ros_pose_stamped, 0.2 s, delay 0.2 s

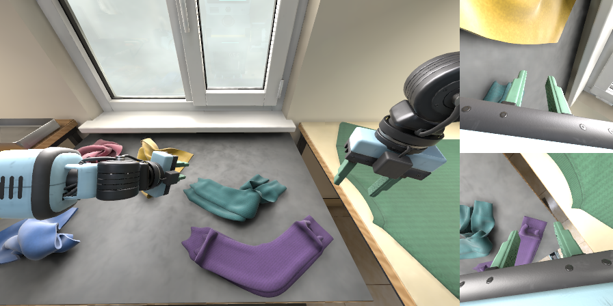R 440 -276 329, 0 0 -100, -45 -89 0, 56. L 570 154 223, 67 -32 -67, 60 -28 75, 33. Base. Head 0 43. Camera 242 0 608, 73 0 -68, 0 -100 0
right_pose: {position: {x: 0.4403, y: -0.2764, z: 0.3286}, orientation: {x: -0.973, y: 0.231, z: 0.000, w: 0.002}}
right_gripper: {position: 0.0563}
left_pose: {position: {x: 0.5702, y: 0.1537, z: 0.2231}, orientation: {x: 0.770, y: 0.490, z: 0.218, w: 0.346}}
left_gripper: {position: 0.0325}
base: {forward: 0.0000, left: 0.0000, turn_left: 0.000}
head: {pan: -0.001, tilt: 0.750}

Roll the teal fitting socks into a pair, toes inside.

right_pose: {position: {x: 0.4405, y: -0.2765, z: 0.3290}, orientation: {x: -0.973, y: 0.231, z: 0.000, w: 0.002}}
left_pose: {position: {x: 0.5721, y: 0.1614, z: 0.2578}, orientation: {x: 0.770, y: 0.491, z: 0.217, w: 0.346}}
left_gripper: {position: 0.0375}
base: {forward: -0.0001, left: 0.0000, turn_left: 0.000}
